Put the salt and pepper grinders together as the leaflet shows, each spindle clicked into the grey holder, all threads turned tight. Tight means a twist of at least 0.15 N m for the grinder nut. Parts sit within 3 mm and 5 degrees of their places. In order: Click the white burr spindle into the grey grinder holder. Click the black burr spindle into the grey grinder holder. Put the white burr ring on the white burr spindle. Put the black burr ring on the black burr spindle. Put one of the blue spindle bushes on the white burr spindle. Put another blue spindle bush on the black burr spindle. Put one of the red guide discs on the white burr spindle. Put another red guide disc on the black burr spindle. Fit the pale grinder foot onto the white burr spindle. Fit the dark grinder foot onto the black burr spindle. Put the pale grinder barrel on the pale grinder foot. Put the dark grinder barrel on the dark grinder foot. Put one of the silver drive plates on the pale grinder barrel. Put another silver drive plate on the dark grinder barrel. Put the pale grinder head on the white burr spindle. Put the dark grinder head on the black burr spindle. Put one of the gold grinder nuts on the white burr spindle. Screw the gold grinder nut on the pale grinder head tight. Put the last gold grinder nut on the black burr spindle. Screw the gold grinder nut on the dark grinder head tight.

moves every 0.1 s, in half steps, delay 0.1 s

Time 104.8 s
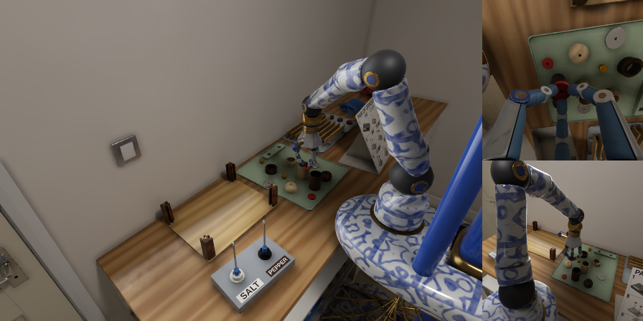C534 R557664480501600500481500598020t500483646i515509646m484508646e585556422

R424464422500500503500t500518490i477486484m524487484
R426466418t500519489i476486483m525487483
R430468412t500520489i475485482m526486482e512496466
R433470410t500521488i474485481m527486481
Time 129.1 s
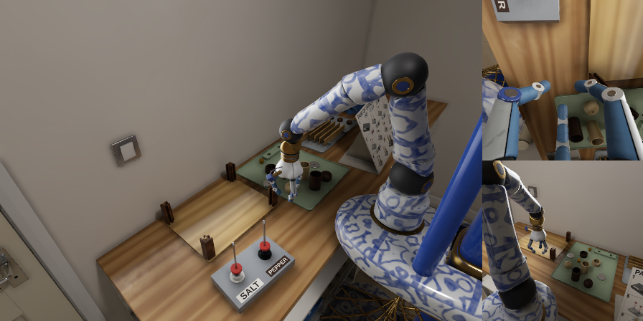C534 R535666441498600499481501598045t500470646i526515646m474515646e589554407

R535508611502500496500
R532512613
R526516613502500499500
R523520612
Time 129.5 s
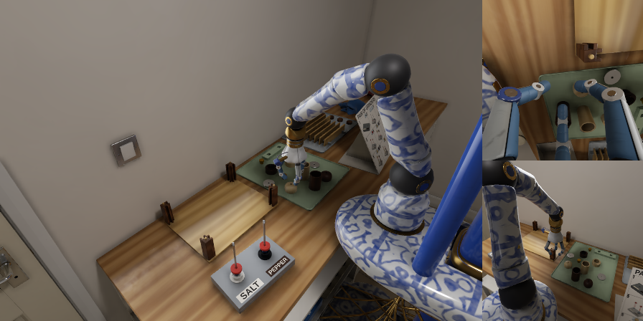C534 R542668465500600499481501598045t500470646i526515646m474515646e583557414

R519524613
R513526612
R512528610e454546569
R512528610
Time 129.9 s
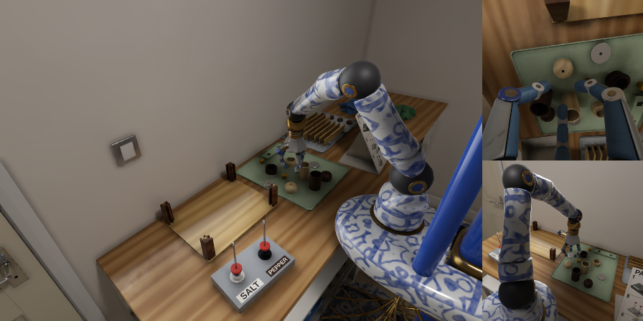C534 R546672488500600499481501598045t500470646i526515646m474515646e573564428

R511530612
R511530612
R510530610
R508528608
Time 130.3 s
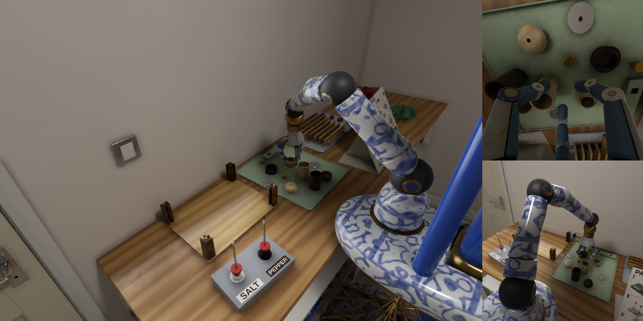C534 R549679515500600499481501598045t500470646i526515646m474515646e565579449

R506524592
R505520574
R503510540
hold
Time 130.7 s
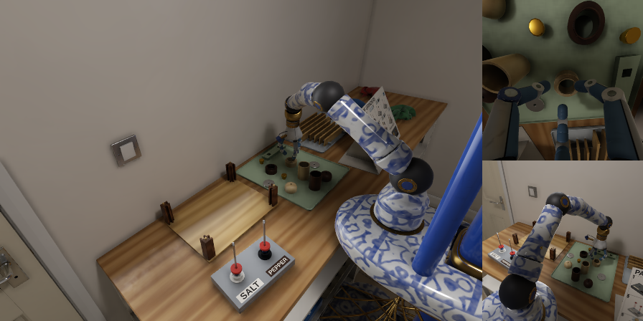C534 R550684531500600499481501598045t500470646i526515646m474515646e565587460

R497498500
hold
hold
hold
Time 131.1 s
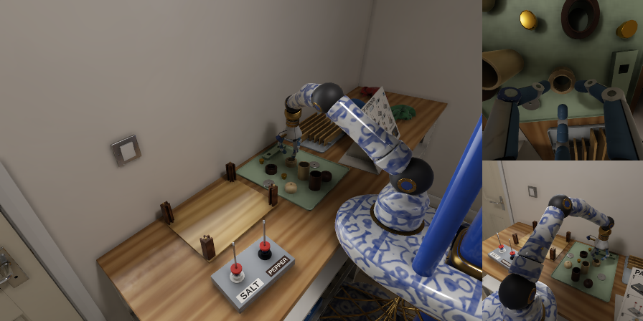C534 R550684533500600500481500598045t500470646i526515646m474515646e565588461

hold
R500518500
R503536500
R503538500
R501528502e491518504
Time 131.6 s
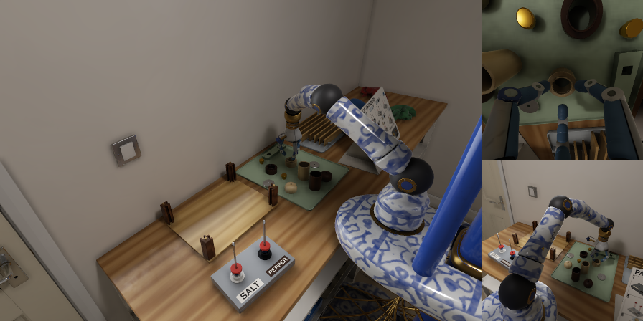C534 R550688533500600500481500598045t500470646i526515646m474515646e565590462

R500516500
hold
hold
hold
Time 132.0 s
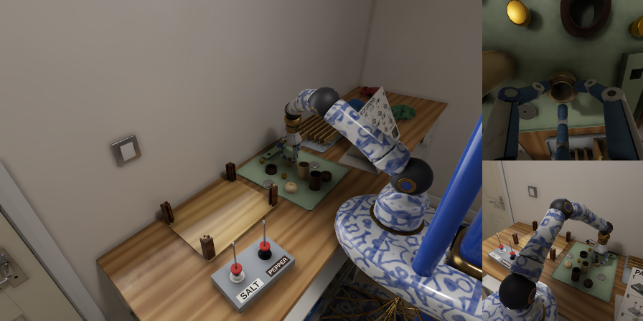C534 R550692533500600500481500598045t500470646i526515646m474515646e564592463

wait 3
R500498497t500505500i496498500m504498500
hold
Rm504498500
Rt500505500i496498500m504498500
Rt500505500i496498500m504498500
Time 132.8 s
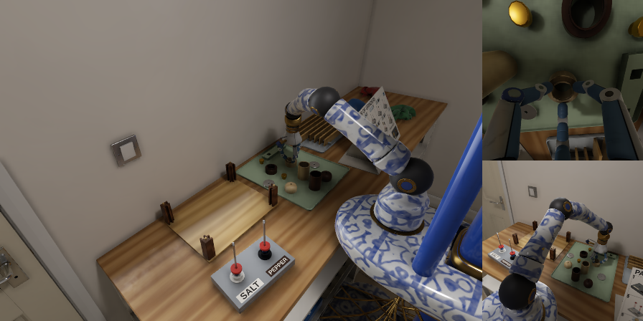C534 R550691533500600500481500598036t500474646i523513646m478513646e564592462

Ri496498500m504498500
Rt500501500i499500500m500499500
R500500500t500507498i492495497m508495497
Rt500507497i491494496m509494496
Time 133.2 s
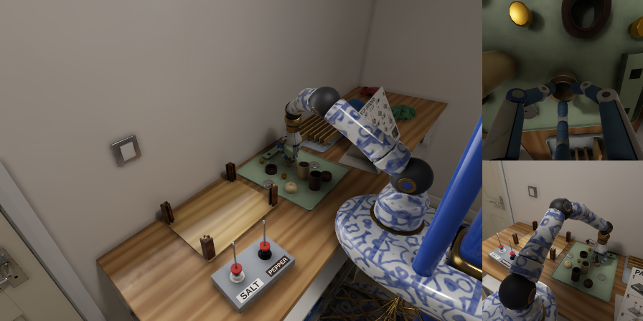C534 R550691533500600500481500598027t500480646i519511646m481511646e564592462

Rt500508497i490494496m510494496
Rt500507497i489494495m511494495
Rt500508497i488494495m512494495
Rt500509496i487493494m513493494
R499498498i486493493m514492493
R496476488t500511495i485492492m515492492
R490454473i484491492m516491492
R478442447t500512494i483491491m517491491
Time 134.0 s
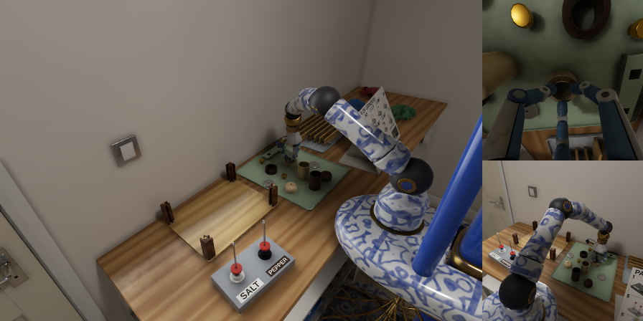C534 R550690532500600500481500598027t500480646i519510646m481510646e564591461

R468444424t500513494i482490491m518490491
R462444409t500514494i481490490m519490490
R461444404t500515493i480489489m520489489
R461444407t500516492i479489488m521488488
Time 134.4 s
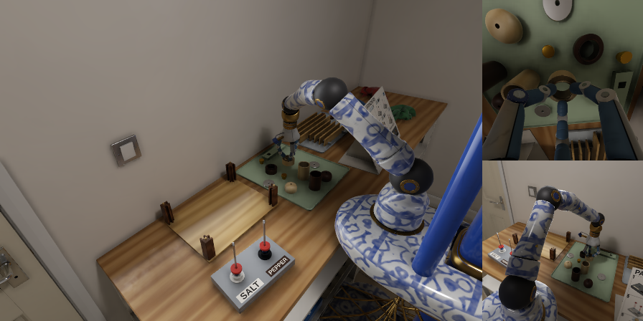C534 R543677515499600501481499598026t500480646i519510646m481511646e565576444

R461446407i478488487m522488487e510458423
R461448407t500517491i477487486m523487486
R461448404
R461450404t500519490i475486484m525486484
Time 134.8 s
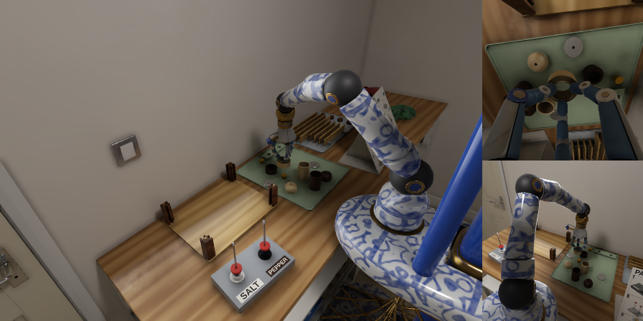C534 R536667498499600500481499598026t500480646i519510646m481511646e567569432

R461452404
R460456403t500520489i473485483m527485483
R460458403t500521489i472485482m528484482
R459460401t500522488i471484481m528484481
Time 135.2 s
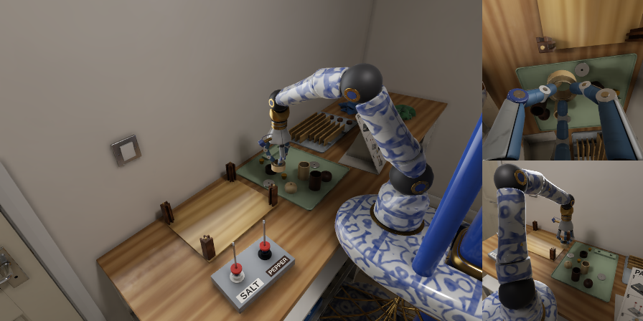C534 R527656475500600500481500598026t500480646i519510646m481511646e575561416

R458464399t500523487i471484480m529483480e523486453
R458468399i470483479m530483479e518490457
R458470399e517494462
R459472398e515496466
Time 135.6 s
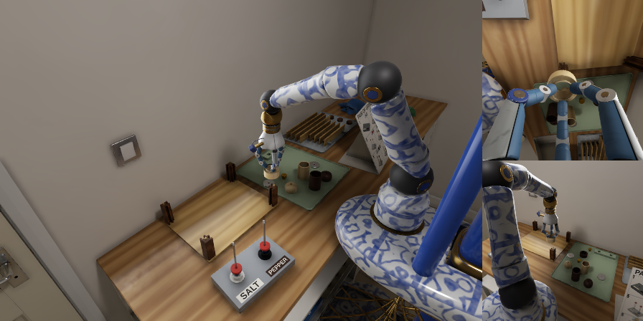C534 R520649457500600500481500598026t500480646i519510646m481511646e579559409

R458474397e509500466
R457478395498500501500e505502466
R457482395e499506466
R458486397
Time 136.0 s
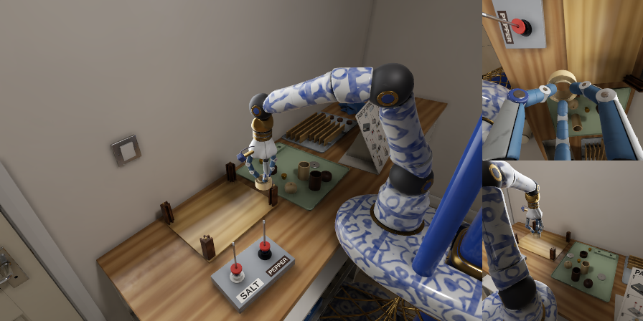C534 R511644435500600500481500598026t500480646i519510646m481511646e581559402

R458488397
R457490395
R457494395
R457496395
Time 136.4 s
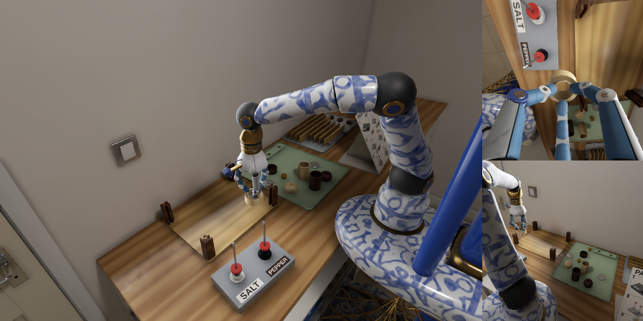C534 R502641413500600500481500598026t500480646i519510646m481511646e579562394

R457500395
R460502395e473534457
R460504400498498501500e472538459
R466504413
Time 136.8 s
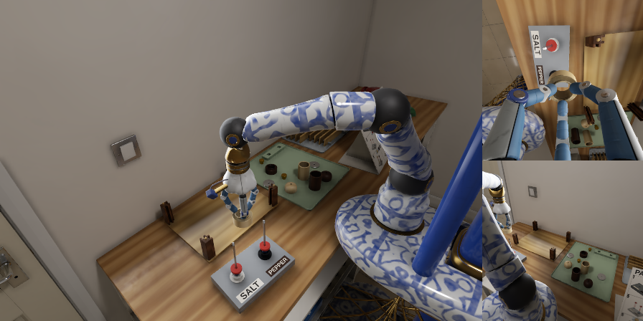C534 R493641391500600500481500598026t500480646i519510646m481511646e573568386

R473504433
R485502464
R495502486
hold
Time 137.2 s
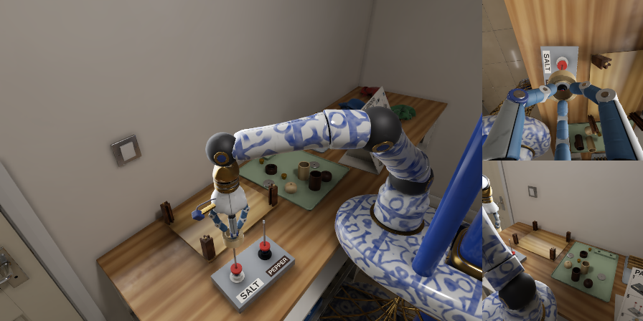C534 R488641377500600500481500598026t500480646i519510646m481511646e568574381

R501498502498500501500
hold
hold
hold
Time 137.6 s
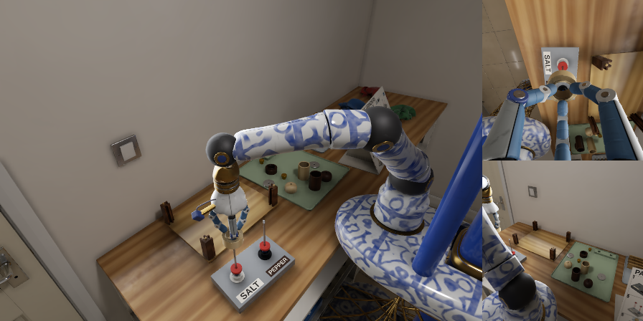C534 R488641377499600499481501598026t500480646i519510646m481511646e569574381

R498528501
R498556501
R498574501
R501580502
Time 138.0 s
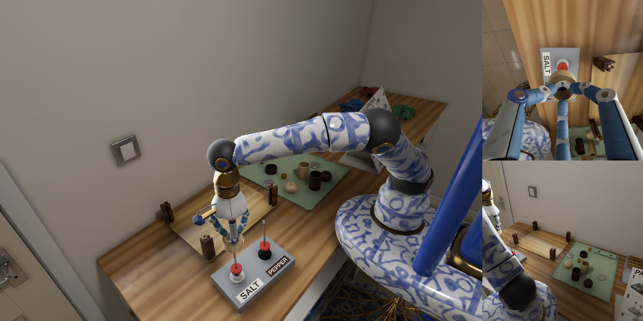C534 R487649377500600499481501598026t500480646i519510646m481511646e567576380

R501584502
R500582500
R500570500e488524484
R500552500
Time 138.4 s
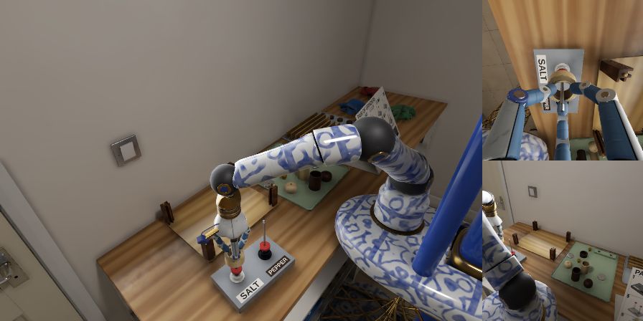C534 R487664377500600499481501598026t500480646i519510646m481511646e565579378

R501528502
R501508502
hold
hold
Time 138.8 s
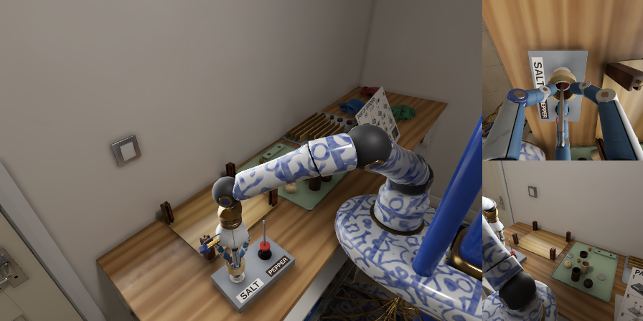C534 R487672377499600499481501598026t500480646i519510646m481511646e564582376

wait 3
R500502500
R500506500502500499500
R500508500
R500510500
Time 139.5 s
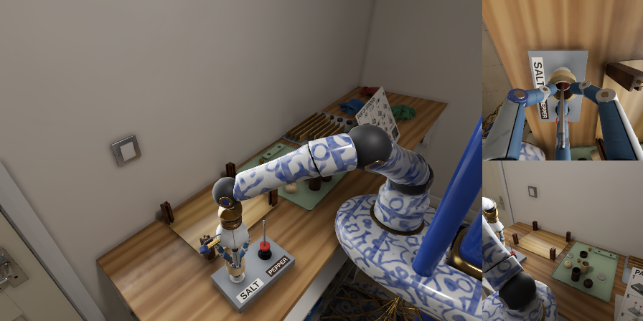C534 R487672377500600499481501598026t500480646i519510646m481511646e563582376

R500510500
R500508500
R501508502
R501510502
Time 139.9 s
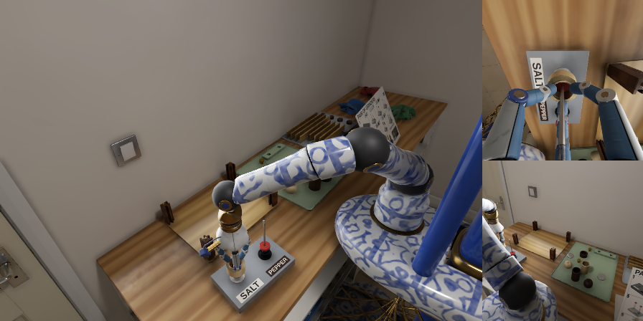C534 R487674377500600500481500598026t500480646i519510646m481511646e563583376

R501510502
R500510500
R500506500
hold
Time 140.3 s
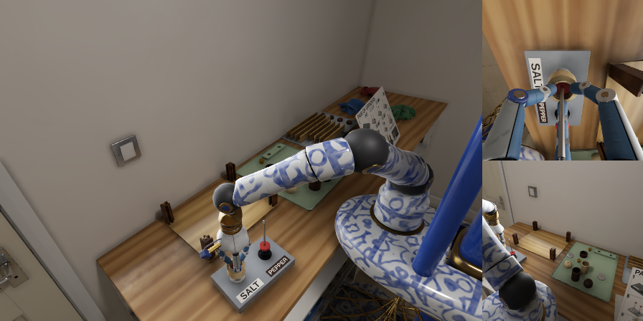C534 R487677377500600500480500598026t500480646i519510646m481511646e562584376

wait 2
Rt500516491i478488486m522487486
Rt500502498i493497496m507496496
Rt500491501i505503500m495503500
Rt500490501i507505500m493505500
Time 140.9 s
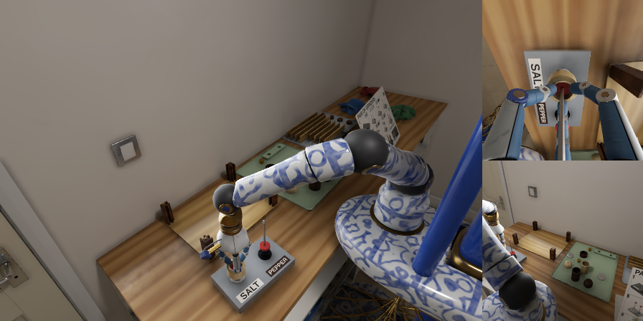C534 R487677377500600500481500598027t500480645i519510646m481510646e562584376

Rt500489501i508506501m492506501
Rt500495501i505503501m495503501
Rt500499500
Rt500501500
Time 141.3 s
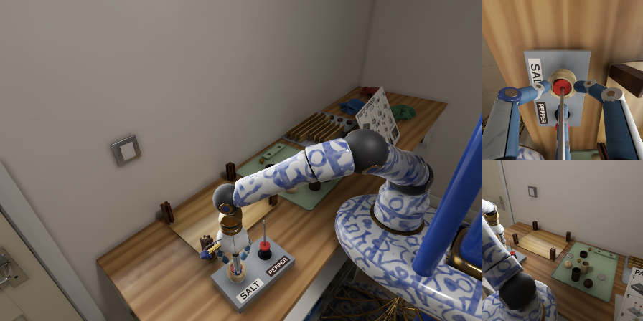C534 R487677377500600500481500598045t500469647i526515646m474515647e562584376

Ri499500500
Rm501500500
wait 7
R500500500498490501500t500495500i505503500m495503500
R500498500497480502500t500489500i510505500m490505500
R500498500496474505500t500488500i511506500m489506500
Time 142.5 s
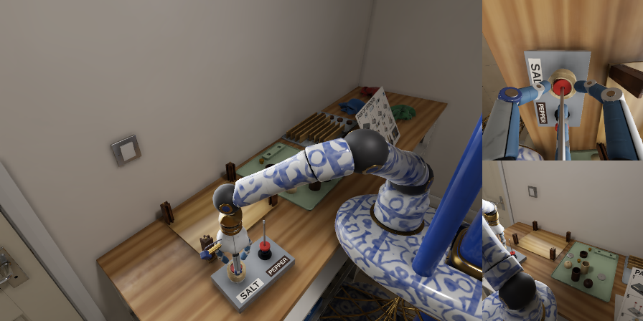C534 R487677377499600499476501597048t500468647i527516647m473516647e562583376

R500498500496472505500
R500498500496470505500t500496500
R499496498498466507500m498501500
R497496500496464508500
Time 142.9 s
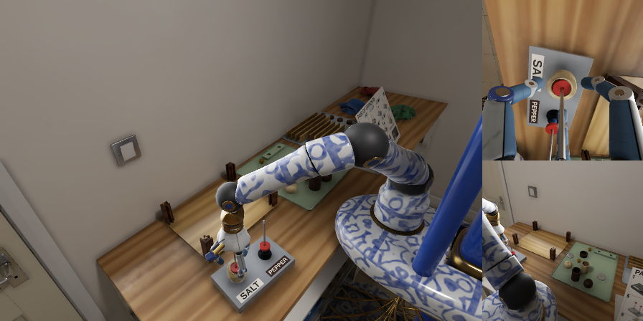C534 R487677376496600496456502590069t500458647i536521647m464521647e563580379

R500496500496464508500
R498496501498464507500
R500496500498464507500
R499498498496462508500
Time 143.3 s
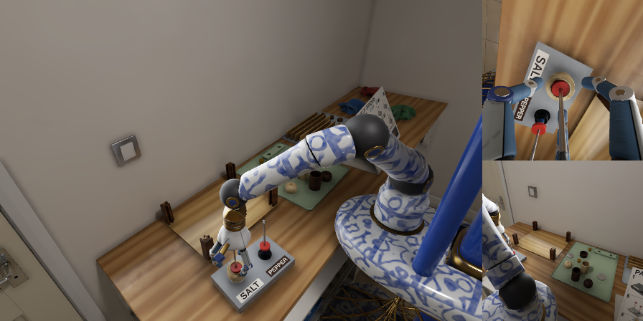C534 R487676376492599493437501577069t500457647i537521647m463521647e564578382

R498496501496464508500
R498498501496464508500
R499496498497464510500e502492513
R499496498499464508500
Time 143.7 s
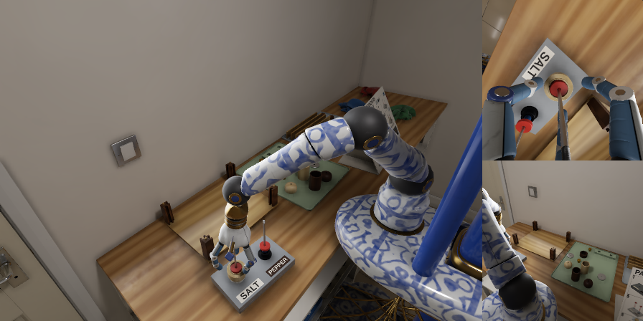C534 R486675376489599487416497555069t500457647i537521647m463521647e564575387

R500498500499464508500
R498498501497464510500
R498496501497464510500
R500496500497464510500
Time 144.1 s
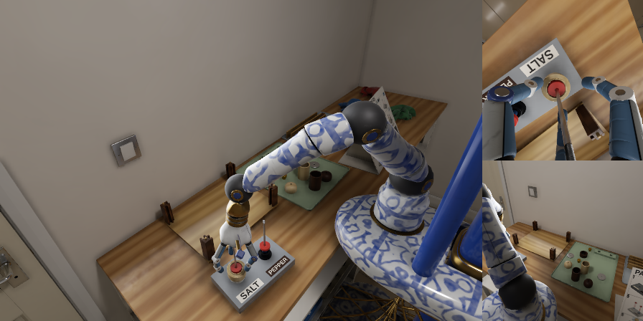C534 R486675376486597483405492531069t500457647i537521647m463521647e564573391

R497498500497464510500
R497498500497464510500
R498496501498464511500
R500496500498464511500
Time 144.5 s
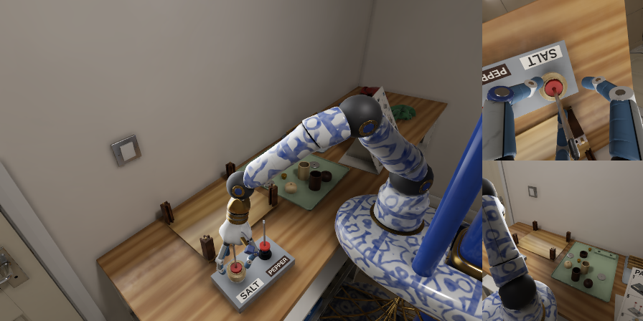C534 R485674375484596477401485505069t500457647i537521647m463521647e564572396

R500498500498464511500
R497498500498464511500
R497498500498466511500
R499496498498466511500
